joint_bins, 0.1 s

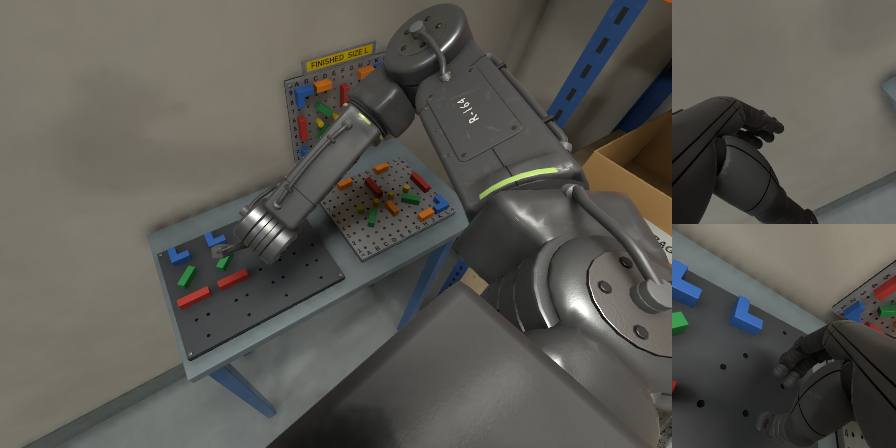R joints 97 36 -130 122 42 -79 131, 459 -171 949, 0 0 -100, 87 -50 0, 30, tips 12 18 104, 20 61 105, 5 60 106, -8 34 55, -18 32 50. L joints 144 61 -128 129 81 -67 67, 460 221 1209, 0 0 -100, -100 0 0, 81, tips 13 10 103, 18 -89 104, 3 -90 105, -11 -90 102, -24 -88 86. Torso joints 818. Base. Head -39 53. Camera 112 -46 1479, 47 -38 -80, -62 -78 0

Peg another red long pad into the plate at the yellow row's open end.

128 119 129 124 128 133 122 94 128 128 128 128 128 128 128 128 128 128 128 128 128 128 128 128 128 128 128 129 128 128 255 128 128 128 128 128 128 128 128 128 128 128 128 128 128 128 127 128 128 128 128 128
